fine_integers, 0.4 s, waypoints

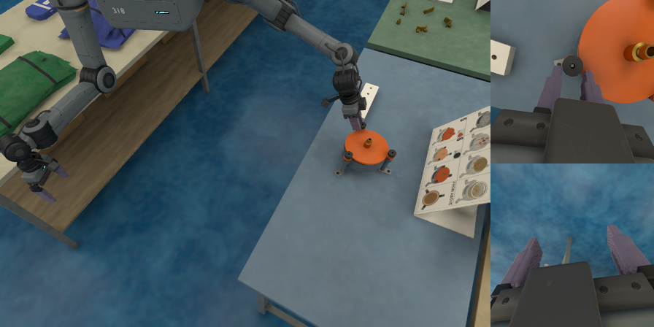R 482 -327 120, 8 10 -99, -99 -9 -9, 94. L 82 711 119, 9 41 -91, 98 -21 0, 30. Base. Camera 892 448 1041, -53 -12 -84, -15 99 -5
48213,-32654,11952,-22258,20227,113,9400,8212,71100,11854,-21997,-17837,-4819,2971,0,0,0

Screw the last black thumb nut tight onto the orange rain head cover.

48299,-32526,11944,-22249,20216,117,9400,8393,74492,11994,-22013,-17848,-4819,2971,0,1,1
